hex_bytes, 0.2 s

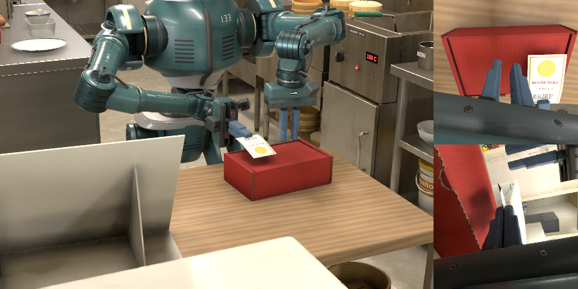R 70 569 1531, 52 8 -85, 4 -100 -8, 0. L 165 548 1485, 0 100 0, -98 0 -21, 14. Base. Camera 680, 0 36 93, 100 0 0

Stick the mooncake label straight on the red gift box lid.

9667F289083D7EB7F9FFF800800800800800800DF6800800800
